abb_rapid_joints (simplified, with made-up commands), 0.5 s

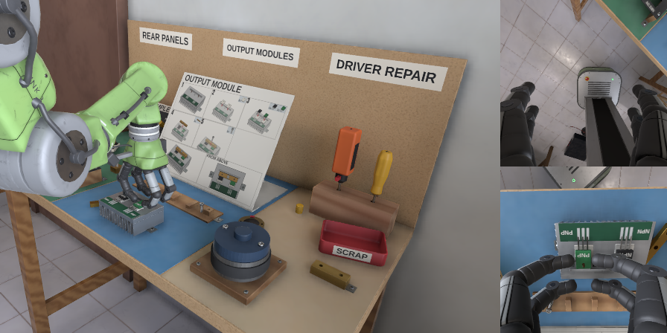R joints 9 -22 36 88 135 126 74, 396 -249 845, 0 -1 -100, 61 79 0, 20, tips 18 -18 131, 18 18 131, -18 17 130, -18 -17 130. L joints -6 -56 90 83 109 161 -155, 351 167 1024, 0 0 -100, 0 -100 0, 126, tips 18 74 147, 18 -74 147, -18 -74 147, -18 74 147. Torso joints 795. Base. Camera -291 -418 1227, 92 -7 -38, -4 -100 9
T_ROB_R: MoveAbsJ [8.9,-22.4,36.4,87.6,135.0,126.3,73.8], v10, fine, tool0;
T_ROB_R: g_MoveTo 20.1;
T_ROB_R: Set_thumb [18.4,-18.2,131.0];
T_ROB_R: Set_index [18.4,17.9,131.2];
T_ROB_R: Set_middle [-18.4,17.1,130.5];
T_ROB_R: Set_ring [-18.4,-17.1,130.5];
T_ROB_L: MoveAbsJ [-6.5,-56.4,90.4,83.2,108.8,160.7,-154.8], v10, fine, tool0;
T_ROB_L: g_MoveTo 126.1;
T_ROB_L: Set_thumb [18.4,74.0,146.6];
T_ROB_L: Set_index [18.4,-74.1,146.5];
T_ROB_L: Set_middle [-18.4,-74.1,146.5];
T_ROB_L: Set_ring [-18.4,74.1,146.5];
Set_torso [794.7];
Set_base [0.0,0.0,0.0];

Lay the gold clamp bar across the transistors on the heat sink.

T_ROB_R: MoveAbsJ [-3.2,-19.1,38.9,85.1,126.4,136.5,89.9], v150, fine, tool0;
T_ROB_R: g_MoveTo 19.9;
T_ROB_R: Set_thumb [18.4,-17.7,131.0];
T_ROB_R: Set_index [18.4,17.5,131.1];
T_ROB_R: Set_middle [-18.4,17.6,130.7];
T_ROB_R: Set_ring [-18.4,-16.9,130.1];
T_ROB_L: MoveAbsJ [-6.4,-55.1,88.4,84.1,108.2,161.4,-155.4], v20, fine, tool0;
Set_torso [798.5];
Set_base [-0.2,0.0,0.0];
